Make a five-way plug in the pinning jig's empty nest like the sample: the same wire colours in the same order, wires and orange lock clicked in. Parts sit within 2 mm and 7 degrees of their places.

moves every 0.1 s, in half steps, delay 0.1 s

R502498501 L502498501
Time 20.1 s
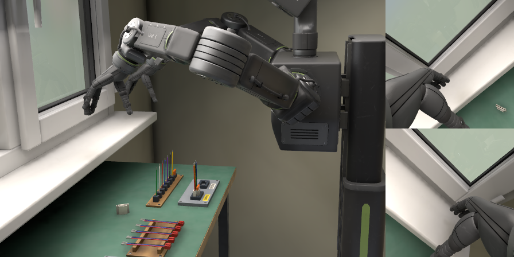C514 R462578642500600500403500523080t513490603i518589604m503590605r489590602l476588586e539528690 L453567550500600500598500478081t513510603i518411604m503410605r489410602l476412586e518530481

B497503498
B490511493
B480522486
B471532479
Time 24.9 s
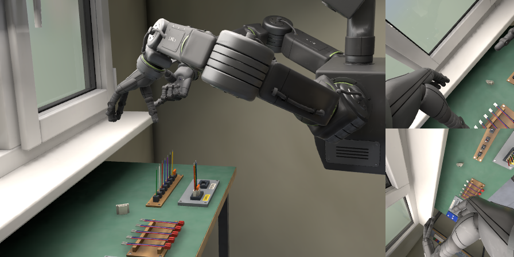C514 R479554564439474425491596473060t513489603i513589604m505537563r491534556l482533550e570531646 L471567528500600500592500461081t513510603i518411604m503410605r489410602l476412586e524530450

R411512555326614375500
R428550567333612375500
R452584570342612379500
R479608563353612382500
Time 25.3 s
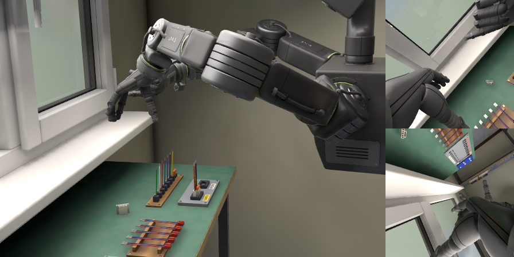C514 R463556574400498501498531405060t513489603i513589604m505537563r491534556l482533550e565534642 L471567528500600500592500461081t513510603i518411604m503410605r489410602l476412586e524530450

R504622550367610389500
R528622536383606397500e476516479
R545618524402600405500e479514481
R557604513419590415500e481508480
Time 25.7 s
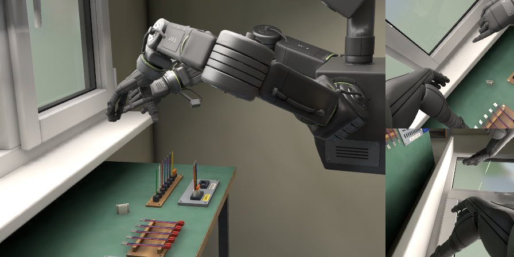C514 R465580584440575530436478427060t513489603i513589604m505537563r491534556l482533550e560538639 L471567528500600500592500461081t513510603i518411604m503410605r489410602l476412586e524530450

R561588503436580427500e483510484
R557568498452566440500e486508485
R549550496466552453500e489508488
R536532495477536467500e491504490
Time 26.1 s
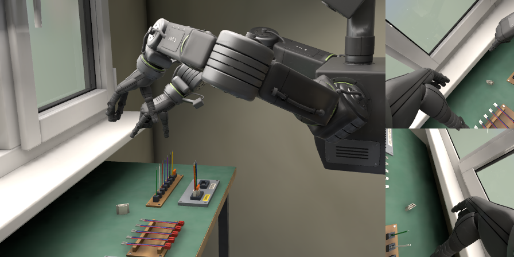C514 R476594584483597517407490465060t513489603i513589604m505537563r491534556l482533550e558539637 L471567528500600500592500461081t513510603i518411604m503410605r489410602l476412586e524530450

R524518496487520481500
hold
hold
hold
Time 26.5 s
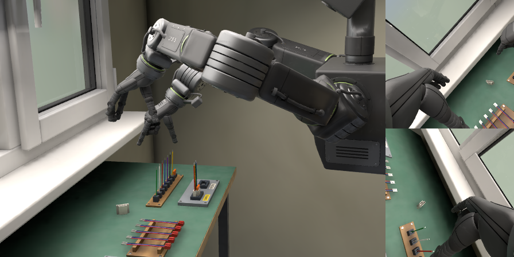C514 R479597583493599512403496474060t513489603i513589604m505537563r491534556l482533550e557539636 L471567528500600500592500461081t513510603i518411604m503410605r489410602l476412586e524530450

hold
hold
hold
R504498501
R505496503
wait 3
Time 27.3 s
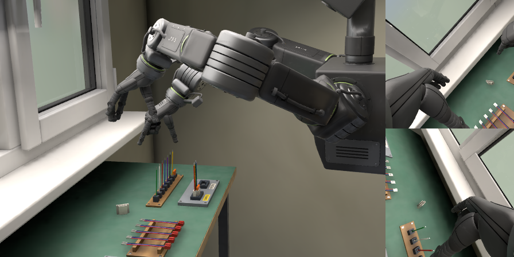C514 R479596583493599513403496474060t513489603i513589604m505537563r491534556l482533550e557539636 L471567528500600500592500461081t513510603i518411604m503410605r489410602l476412586e524530450

R490518486t500503501i500498501
R478538470t500508501i500492501
R469556458t500510498i500489497
R466560453t500511492i500488491
R464562453500502502500t500511487i500492488
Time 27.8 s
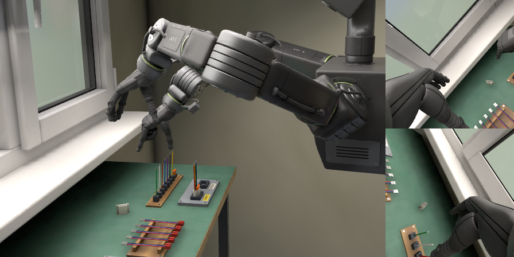C514 R475602579493599513403497474045t513499604i513578605m505537563r491534556l482533550e552544630 L471567528500600500592500461081t513510603i518411604m503410605r489410602l476412586e524530450

R466560453t500509491i499495492
R466560453t500505499i500497499m500500499r500500499l500500499e464544439
R464560453t500500499i500499498m501500500r501500500e467544436
R464560453t500500499i500500499r501500500
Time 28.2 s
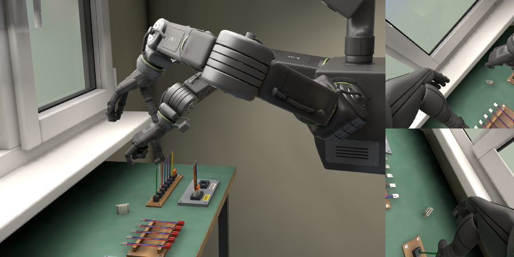C514 R469611572493599513403497475032t513509594i512571595m505537562r491534556l482533550e548549624 L471567528500600500592500461081t513510603i518411604m503410605r489410602l476412586e524530450

R464560455499500502500t500503499i501497499m500500499r500500499e474560438
R461560460t500499499i500499498m499500500r499500500l500500501e479578441 Le499500502
R457562469t500501499i500501500e488592445
R454562489t500503498i500498499m500500499r500500499l500500499e493598446
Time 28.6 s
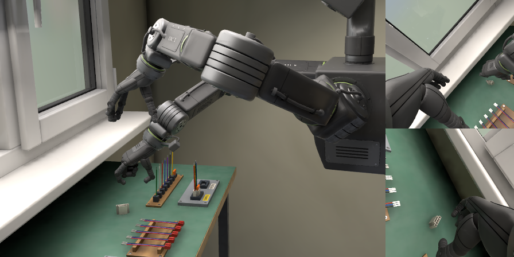C514 R463621564493599513403496475030t513510593i513569594m505537562r492534555l482533550e543558613 L471567528500600500592500461081t513510603i518411604m503410605r489410602l476412586e524529450

R454560505t500500499i500500499m501500500r501500500l500501500e497590447
R468544512t500503500i501496499m500500499r500500499l500500499e498564459
R483524513t500505499i501494498m500500497r500500498l501500498e500536477
Rt500499500i500501500m500500501r500500501l500500501
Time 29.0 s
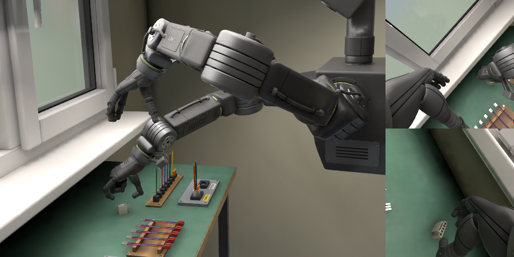C514 R455632563493599512403496475028t513511592i513567592m505537561r492534555l482533549e542573605 L471567528500600500592500461081t513510603i518411604m503410605r489410602l476412586e524529450

R501500504t499497499i499503499l500500501
hold
Rt500498499
R504504501
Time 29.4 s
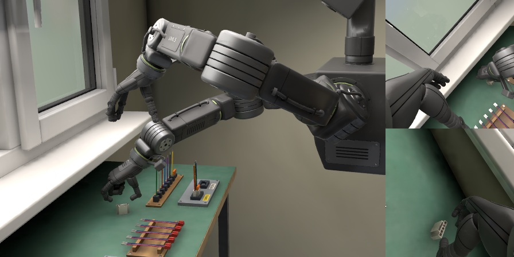C514 R454632564492599512403496475030t512510591i513569591m505537562r492534556l482533550e542574605 L471567528500600500592500461081t513510603i518411604m503410605r489410602l476412586e524530450

R504514501
R504522501e504522491
R502526501e505530486
R502522501t500505500i500495500e505530488
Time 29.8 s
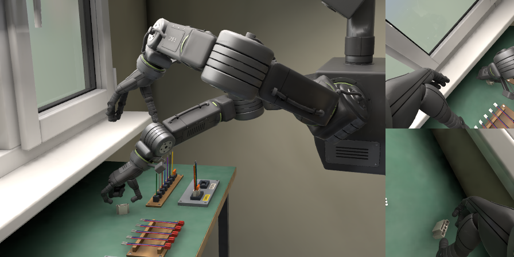C514 R454634564492599512403496475030t513509591i513569591m505537562r492534556l482533550e542575604 L471567528500600500592500461081t513510603i518411604m503410605r489410602l476412586e524529450

R504516499e503524489
R504508501i500495500e500516492
Rt501504500i501495500
Ri501495500
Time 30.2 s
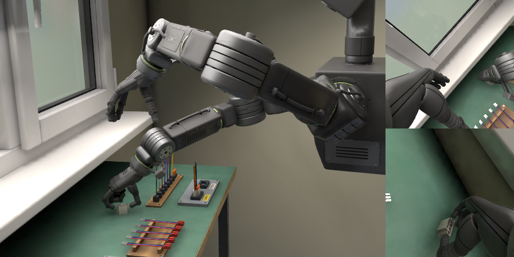C514 R454638564492599512403496475024t513514591i513564591m505537562r492534556l482533550e543579603 L471567528500600500592500461081t513510603i518411604m503410605r489410602l476412586e524529450

Ri501495500
Rt500502499i500495500
Rt499499499i500499499
Rt500503499i501497498m500500498r500500498l500500499
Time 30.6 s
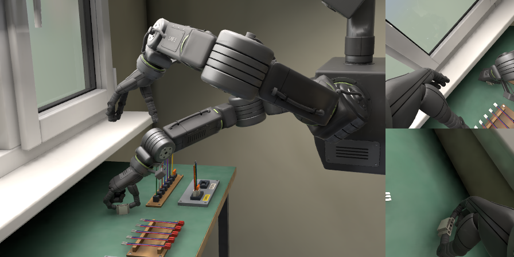C514 R454638564492599513403496475019t514516591i514559592m505537562r492534556l482533550e543579603 L471567528500600500592500461081t513510603i518411604m503410605r489410602l476412586e524529450

Rt500506498i501494497m500500497l501500498
Rr500500497
Rt501507498i501492498m500500497l501500498
R504492501r500500498l501500498
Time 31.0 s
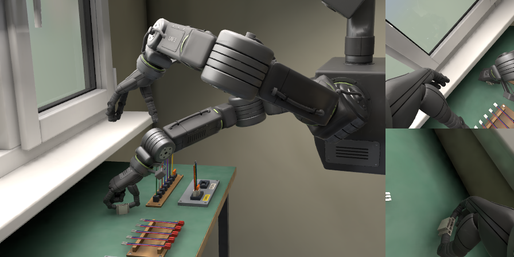C514 R454638564492599513403496475018t514517590i514559591m505537560r492534553l483533548e543579603 L471567528500600500592500461081t513510603i518411604m503410605r489410602l476412586e524529450

R513464501500494500500i501491498m500500497r500500498l500500498
R525436500500486500500r500500498l500500498
R557436498500466498500
R590454498500446498500m500500498r500500498l500500498
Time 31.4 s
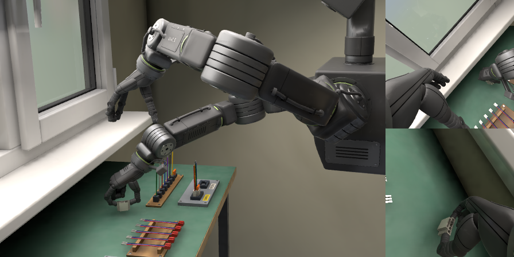C514 R455634564492599512404496472017t514518591i514559592m505537557r492533551l483533546e543577606 L471567528500600500592500461081t513510603i518411604m503410605r489410602l476412586e524529450

R617474499500428498500
R630486500500420498500e545494612
R634490508499416496500t499506498m500500498r499501498l500501499
R630492523499418496500
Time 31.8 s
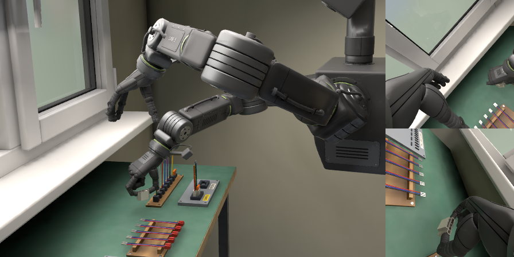C514 R474628563488599509422496437017t514518591i514559592m505537555r492533549l482533544e550575629 L471567529500600500592500461081t513510603i518411604m503410605r489410602l476412586e524529450

R611494557499426496500
R587496592500438498500
R565498618500450498500
R550500632500460498500
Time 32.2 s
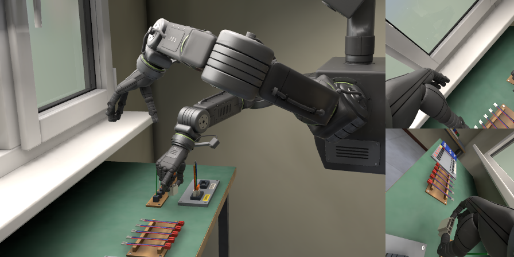C514 R489627570487599505450497414017t514518591i514559592m505537553r491534548l482534543e558575640 L471567528500600500592500461081t513510603i518411604m503410605r489410602l476412586e524529450

R541498638500464498500
R540500636500466498500e567506555
R559502619500472498500e574500556
R577508594500480498500
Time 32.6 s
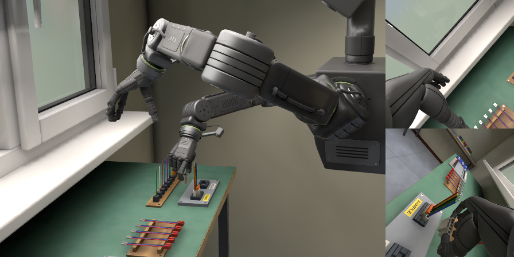C514 R497627594486599501471498404017t514518591i514559592m505537553r491534548l482534543e573576654 L471567529500600500592500461081t513510603i518411604m503410605r489410602l476412586e524529450

R573522560500488500500
R553534532
R530530511
R513520503
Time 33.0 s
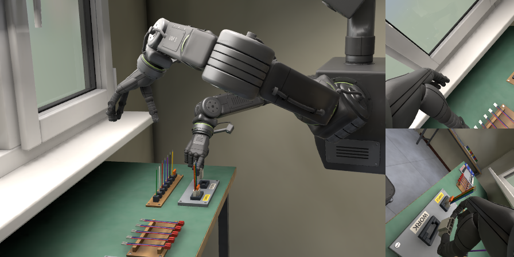C514 R508630604486599500478497402017t514518591i514559592m505537553r491534548l482534543e582578659 L472567529500600500592500461081t513510603i518411604m503410605r489410602l476412586e524530450

hold
hold
hold
hold
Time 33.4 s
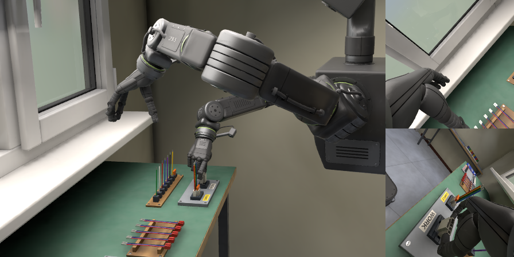C514 R508632604486599500478497402017t514518591i514559592m505537553r491534548l482534543e583578660 L471567529500600500592500461081t513510603i518411604m503410605r489410602l476412586e524530450

R502502500500502498500
R502506500499504496500
R502510500
R502512500498504499500
R502514500
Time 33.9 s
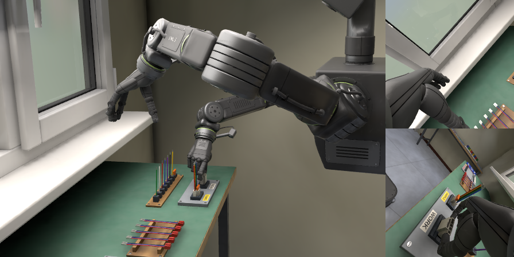C514 R508633604488599500477497403017t514518591i514559592m505537553r491534548l482534543e582579659 L471567529500600500592500461081t513510603i518411604m503410605r489410602l476412586e524530450

R502514500
R502510500500500500500
R502504500
hold
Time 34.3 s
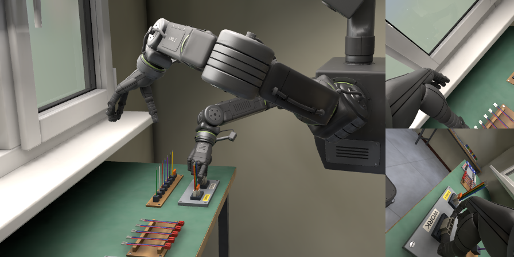C514 R508635604488599499476497403017t513518591i514559592m505537553r491534548l482534543e582580659 L471567529500600500592500461081t513510603i518411604m503410605r489410602l476412586e524530450

hold
Rt500503499i501495498
Rt500500501i500499500
Rt500499500i500501500
Rt500498500i500502500
Rt500497499i500502500
Rt500497500i500503500
Rt498495500i499506500m500500503r500500502l500500501
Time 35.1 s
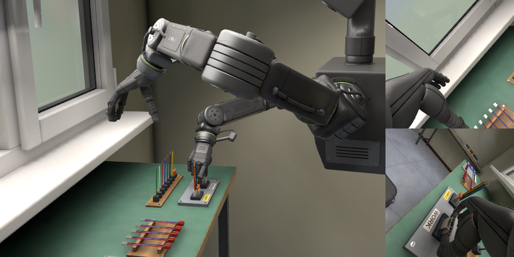C514 R508636604488599500476497403021t513515591i514562592m505537553r491534548l482534543e582580659 L471567529500600500592500461081t513510603i518411604m503410605r489410602l476412586e524530450

Rt499497500i499505500m500500505r500499503l500499504
Rt500499500m500499506
Rm500500505r500500505
Rm500500504r500501503
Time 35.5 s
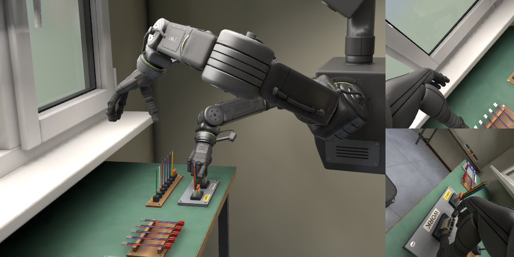C514 R508635604488599500476497403027t513512591i513567592m505536559r492533552l482533547e582580659 L471567529500600500592500461081t513510603i518411604m503410605r489410602l476412586e524530450

Rr500501503l500500501
R502498500m500500502r500500502l500500501
Rl501500501
R502492500l501500501
R502482500l501500501
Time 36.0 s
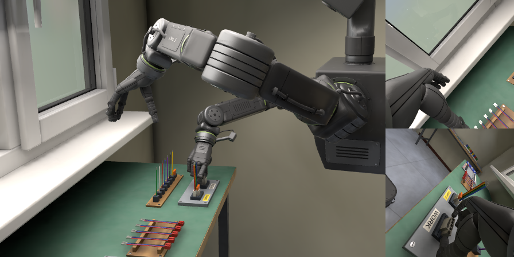C514 R508635604488599500476497403027t513512591i513567592m505536562r492534555l482533548e582580659 L471567529500600500592500461081t513510603i518411604m503410605r489410602l476412586e524530450

R491464496498510500500t501506500i501494500l500500501
R470446489496530499500t501511500i501489500l500500501
R450434482494550500500t501511500i501488500e476466496
R436432475490564500500i501495500e469460491
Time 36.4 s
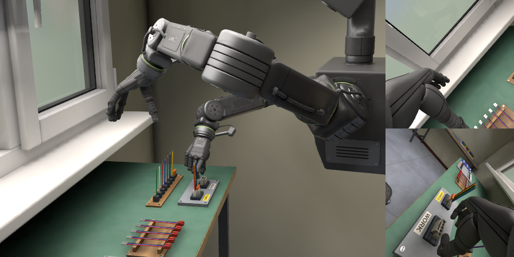C514 R505628603489599499463495407013t514521591i514558592m505536562r492534555l482533550e581577659 L471567529500600500592500461081t513510603i518411604m503410605r489410602l476412586e524530450

R429434470490570500500t500501499i500499499
R426436469488572501500t500498498i501494497m500500499r500500499l500500499
R424436470488574501500t500496500i500498500m500501500r500500501l500500501
R425436471488574501500t500502500
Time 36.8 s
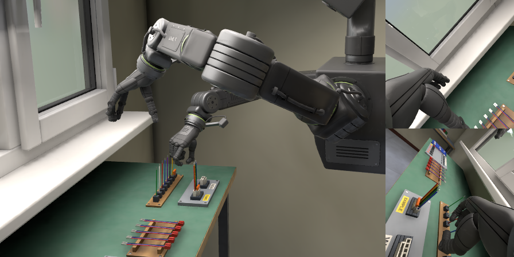C514 R492618598489599498430491429010t514521590i515553590m505536562r492534555l482533549e575570656 L471567529500600500592500461081t513510603i518411604m503410605r489410602l476412586e524529450

R429448472488570501500t501506499i501496499m500500499r500500499l501500500
R438468476490560502500t500501500i500501500m500499500r500500499
R454506483492544502500t500502499i500498499
R473550490496526501500t500500501i499503501m500500501r500500501
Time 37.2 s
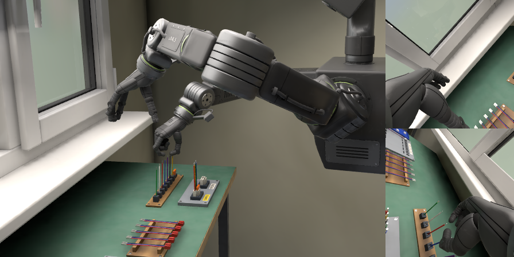C514 R482612594488599496410488458007t514524590i515553591m505536562r492534555l483533550e567568651 L471567528500600500592500461081t513510603i518411604m503410605r489410602l476412586e524529450

R486580495l500500501e487538483
R495590497
R498574499
R500544500
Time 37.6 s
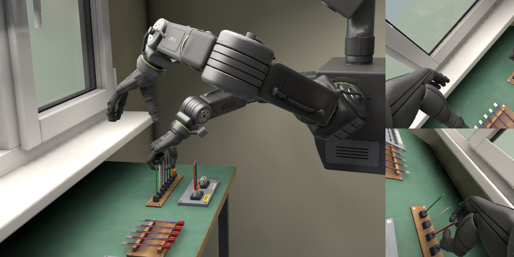C514 R479624593488599496408488463007t514525591i515554591m505536563r492534556l482533550e566573649 L471567529500600500592500461081t513510603i518411604m503410605r489410602l476412586e524530450

R502520501
hold
hold
hold
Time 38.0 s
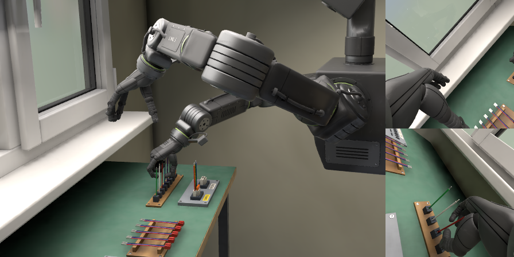C514 R479628593488599496408487463007t514525591i515554591m505536563r492534556l482533550e565576648 L471567529500600500592500461081t513510603i518411604m503410605r489410602l476412586e524530450

Rt500502500i500497500
R502498500500500502500t500505500i500495500
Rt500504500
Ri501495500
Ri501495500
Rt500502500i501495500
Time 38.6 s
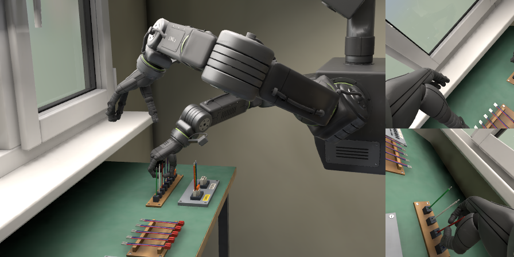C514 R479628593487599497408487463001t514529591i515549592m505536563r492534556l482533550e566576648 L471567529500600500592500461081t513510603i518411604m503410605r489410602l476412586e524530450

Rt500503500i500495500
Rt500504500i500496500
Rt500504500
Rt501504497i501496497r500500499l500500499
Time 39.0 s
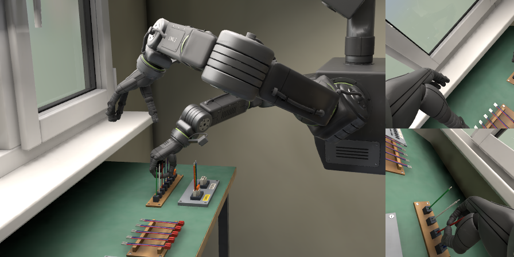C514 R479628593487599497408487463000t514531591i516544592m505536563r492534556l482533550e566576648 L471567529500600500592500461081t513510603i518411604m503410605r489410602l476412586e524530450

Rt502511492i503489491m500500498r500500498l500500498
Rt503518487i504483485m500500497r500500497
R502494500500500498500t503519486i504482485l501500498
R500482500501500496500m500500497r500500498l501500498
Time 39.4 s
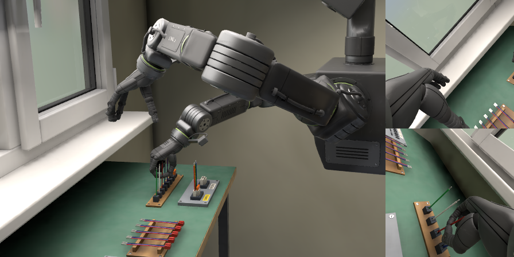C514 R479628593487599497408487463000t515533590i516543591m506537561r492534554l482533549e566576648 L471567529500600500592500461081t513510603i518411604m503410605r489410602l476412586e524530450

R500462498502500493500i504481485m500500497r500500498
R498438499502500491500r500500498l500500498
R511432503502510493500m500500497r500500498l500500498
R532442513501528496500
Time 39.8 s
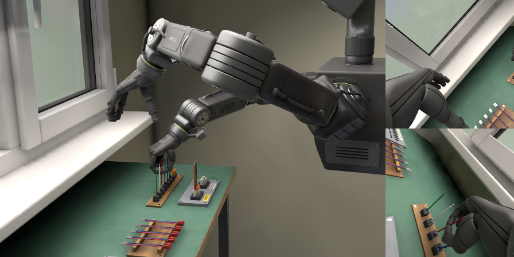C514 R479623593490599497408490463000t515533590i516543592m506537557r492533552l483533547e564573648 L471567529500600500592500461081t513510603i518411604m503410605r489410602l476412586e524530450

R553464522501548498500m500500497r500500498l500501498
R569486528500562498500e530490528
R576498530500570500500
R578504532500572500500t503520486m500501499r500501498l500501499
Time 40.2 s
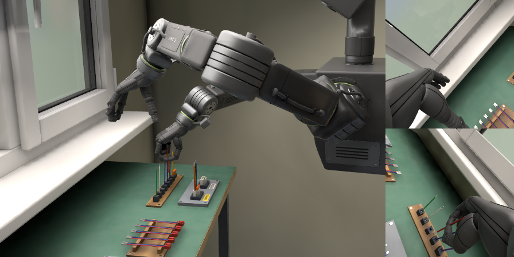C514 R485616595492600500402492483000t515533590i516543592m506537554r492533549l482534544e567569651 L471567528500600500592500461081t513510603i518411604m503410605r489410602l476412586e524530450

R578506532500572502500e518490516
R579508534500572500500e509470510
R577512526500566500500e496446501
R571516513500554500500m500500499r500501499l500501499e485426489 Le499498502
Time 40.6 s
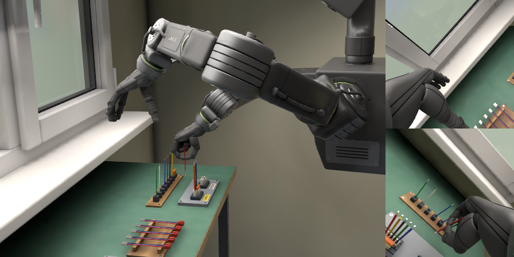C514 R499617601492600503404492527000t515533591i516543592m506538553r492534548l482535543e571566655 L471567529500600500592500461081t513510603i518411604m503410605r489410602l476412586e524530450

R558516502502536500500e480424484
R537512501501520498500e484446485
R519506501501510498500
hold
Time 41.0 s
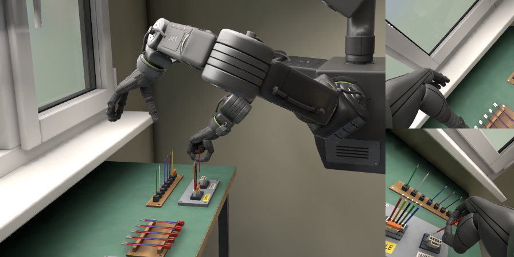C514 R507619602493600504411491546000t515533591i516543592m506538552r492535547l482535543e569557653 L471567529500600500592500461081t513510603i518411604m503410605r489410602l476412586e524529450

hold
hold
R504502499
R503504497e495490495
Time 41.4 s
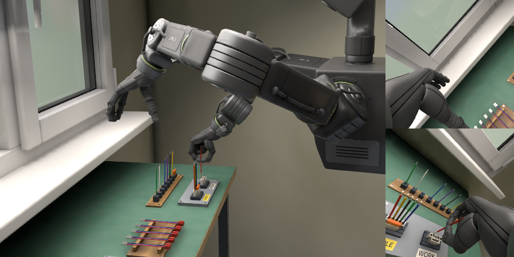C514 R508619602493600505412492547000t515533591i516543592m506538552r492535547l482536542e569556653 L471567529500600500592500461081t513510603i518411604m503410605r489410602l476412586e524529450

R503506497e491486490
R501506498e491482490
R502508500e494484493
R502506501e494486491
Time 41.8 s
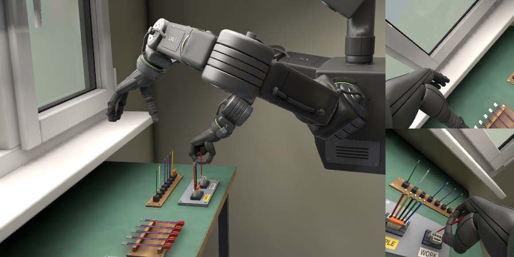C514 R508621602494600505412492547000t515533591i516543592m506538552r492535547l482536542e568554652 L471567529500600500592500461081t513510603i518411604m503410605r489410602l476412586e524529450

R502504501
hold
hold
hold
R502508500e495498495
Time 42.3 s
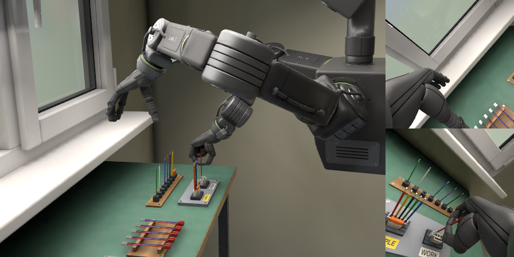C514 R508621602494600505412492547000t515533591i516543592m506538552r492535547l482536542e567552651 L471567529500600500592500461081t513510603i518411604m503410605r489410602l476412586e524530450

R502518500e492498494
R502524500e489496490
R502522501e492494492
R502518501e492490492
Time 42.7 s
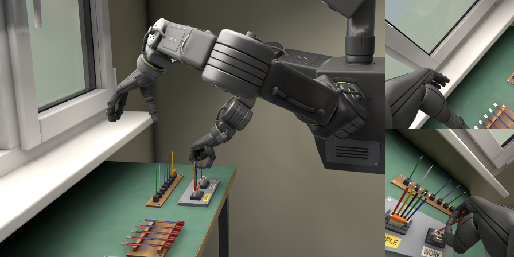C514 R508625602494600505412492547000t515533591i516543592m506538552r492535547l482536542e566551649 L471567529500600500592500461081t513510603i518411604m503410605r489410602l476412586e524529450

R502514501e491490490
R504514499e488488486
R502516501e491492490
R502516501e491496490
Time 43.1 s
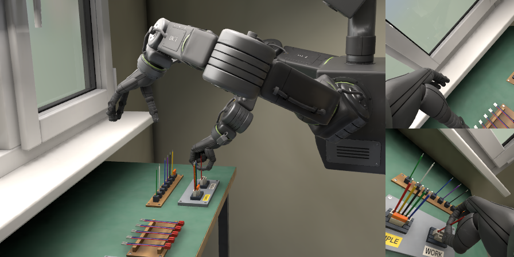C514 R508626602493600505412492547000t515533590i516543592m506538552r492535547l482536542e564549648 L472567528500600500592500461081t513510603i518411604m503410605r489410602l476412586e524529450

Re495502495
hold
hold
hold
R502512501t502515490i503485489r499501500
